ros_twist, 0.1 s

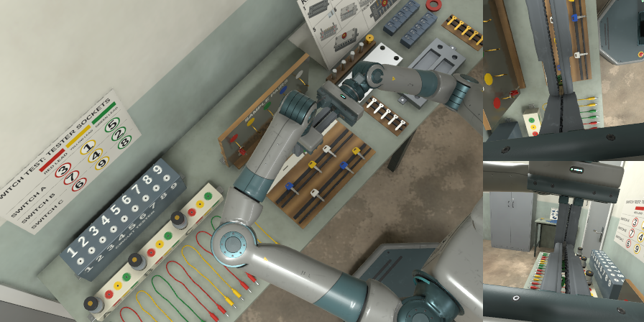R 568 50 354, 0 100 0, 100 0 0, 6. L 568 77 321, -1 0 -100, -100 0 1, 1. Base. Camera 185 508 1813, 30 -19 -94, -71 -70 -8

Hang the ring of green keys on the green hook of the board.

right_twist: {linear: {x: 0.001, y: -0.013, z: -0.010}, angular: {x: 0.09, y: -0.02, z: 0.00}}
right_gripper: {position: 0.000}
left_twist: {linear: {x: -0.007, y: 0.006, z: -0.010}, angular: {x: -0.36, y: -0.09, z: 0.00}}
left_gripper: {position: 0.000}
cmd_vel: {linear: {x: 0.000, y: 0.000}, angular: {z: 0.00}}
